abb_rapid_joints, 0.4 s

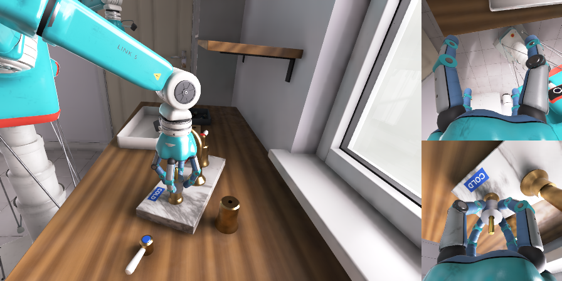R joints 73 119 -103 101 107 -60 40, 261 -647 82, 0 0 -100, 64 -77 0, 33, tips 0 -23 123, 23 0 122, 0 23 123, -23 0 123. L joints 108 42 -70 95 -68 98 -11, 412 74 299, 0 0 -100, 0 -100 0, 126, tips 0 73 123, 73 0 123, 0 -73 123, -73 0 123. Torso joints 403. Base. Camera 46 -966 379, 63 64 -44, 74 -67 9
T_ROB_R: MoveAbsJ [73.3,119.3,-102.7,101.3,107.2,-60.2,40.1], vmax, fine, tool0;
T_ROB_R: g_MoveTo 32.7;
T_ROB_R: Set_thumb [0.0,-22.9,122.9];
T_ROB_R: Set_index [22.9,0.0,122.3];
T_ROB_R: Set_middle [0.0,23.2,122.9];
T_ROB_R: Set_ring [-23.3,0.0,122.7];
T_ROB_L: MoveAbsJ [108.3,42.2,-70.0,95.3,-67.6,97.6,-11.4], vmax, fine, tool0;
T_ROB_L: g_MoveTo 126.1;
T_ROB_L: Set_thumb [0.0,72.7,123.1];
T_ROB_L: Set_index [72.8,0.0,123.1];
T_ROB_L: Set_middle [0.0,-72.8,123.1];
T_ROB_L: Set_ring [-72.8,0.0,123.1];
Set_torso [403.3];
Set_base [0.0,0.0,0.0];

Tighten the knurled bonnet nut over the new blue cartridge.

T_ROB_R: MoveAbsJ [76.7,119.4,-105.4,101.4,106.1,-60.9,2.9], vmax, fine, tool0;
T_ROB_R: g_MoveTo 37.7;
T_ROB_R: Set_thumb [0.0,-25.4,121.9];
T_ROB_R: Set_index [25.6,0.0,122.3];
T_ROB_R: Set_middle [0.0,26.2,122.9];
T_ROB_R: Set_ring [-25.9,0.0,122.7];
Set_base [-0.1,0.0,0.0];
